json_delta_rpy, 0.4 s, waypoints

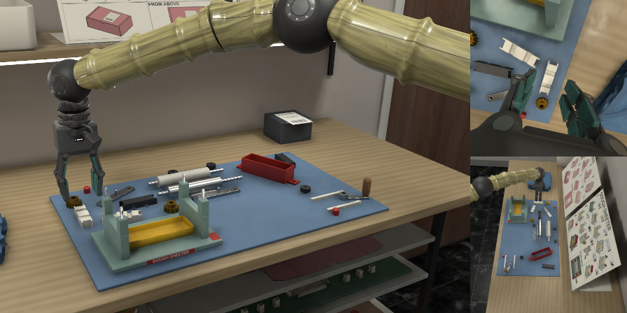R 867 -757 87, 0 0 -100, 96 28 0, 55. Base. Camera 748 290 562, -19 -91 -37, -98 19 3

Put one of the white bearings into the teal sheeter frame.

{"arm": {"position": {"x": -0.2, "y": -1.8, "z": -30.5}, "rotation": {"roll": -0.3, "pitch": 0.3, "yaw": 0.0}}, "base": {"forward": -0.2, "left": 0.0, "turn_left": 0.0}}
